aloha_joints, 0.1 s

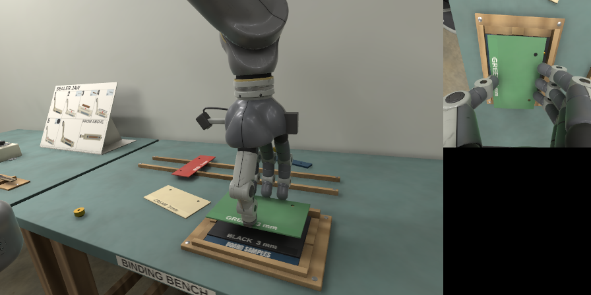R joints 67 21 11 112 -20 55 -57, 322 -414 75, 0 0 -100, 98 -18 0, 67, tips 0 -46 176, 30 44 178, 0 44 178, -30 44 178. Torso joints 619. Base. Camera -67 -480 302, 90 29 -31, 28 -96 -8
[1.174, 0.375, 0.197, 1.955, -0.354, 0.957, -0.996, 0.44, 0.000, -0.046, 0.176, 0.030, 0.044, 0.178, 0.000, 0.044, 0.178, -0.030, 0.044, 0.178, 0.619, 0.000, 0.000, 0.000]

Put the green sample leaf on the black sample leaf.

[1.153, 0.389, 0.196, 1.939, -0.360, 0.949, -0.970, 0.34, 0.000, -0.036, 0.175, 0.030, 0.040, 0.177, 0.000, 0.040, 0.177, -0.030, 0.040, 0.177, 0.619, 0.000, 0.000, 0.000]
